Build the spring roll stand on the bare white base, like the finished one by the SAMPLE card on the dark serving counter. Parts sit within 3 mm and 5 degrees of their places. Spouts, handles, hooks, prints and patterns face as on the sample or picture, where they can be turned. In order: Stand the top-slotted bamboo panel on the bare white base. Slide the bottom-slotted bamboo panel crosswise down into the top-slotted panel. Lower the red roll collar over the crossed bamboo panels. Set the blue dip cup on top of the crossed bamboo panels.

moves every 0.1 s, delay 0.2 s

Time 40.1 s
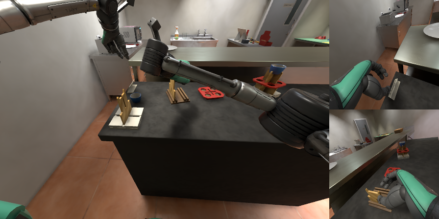C540 R513546362484565575598500521026t515526624i524567626m506567625r490540566l479539560e569540290 L452535395524595520570498429026t515474624i524433626m506432625r490460566l478461559e417505294 E508534

hold
hold
R501499500
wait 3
R499506507501500501500t500505500i500495500m500495500
R498513515501500502500e498503500
R497519522500499502500t500502500i500499500m500499500e495504501
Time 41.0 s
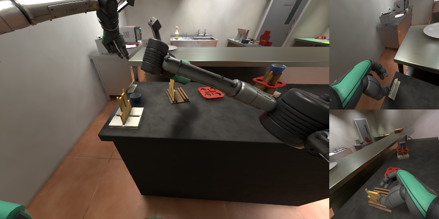C540 R513546362484565575598500521025t515527624i524567626m506567625r490540566l479539560e569541290 L452535395524595520570498429026t515474624i524433626m506432625r490460566l478461559e417505294 E508534

R496520524t500506499i500497499m500498499r500500498l500500499
R496518521t500501500i500498500m500499500r500500499l499500500
R496513515t500503499i500497499m500497499l500500499
R498506507t500506498i499496499m500496499r500500498l500501498
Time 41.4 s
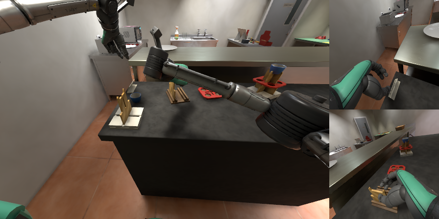C540 R512552370483564575598502521017t515531624i524564625m506563625r490540566l479539560e567542290 L452535395524595520570498429026t515474624i524433626m506432625r490460566l478461559e417505294 E508534

R499502502t500499500i500500501m501500500r500500501l501500500
Ri500501501m500502501l500500501
Rm500502501
Rt500500501i500497500m500498501
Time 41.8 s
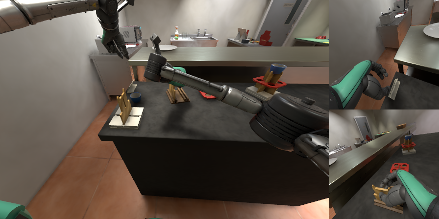C540 R511556374483564575598502521009t515536623i523560625m506560624r490540564l479539558e565543290 L452535395524595520570498429026t515474624i524433626m506432625r490460566l478461559e417505294 E508534

Rt500504501i500494500m500495500
Rm500495500
Rt500506500i500494500m500494500
Rt500506500i500494500m500495500
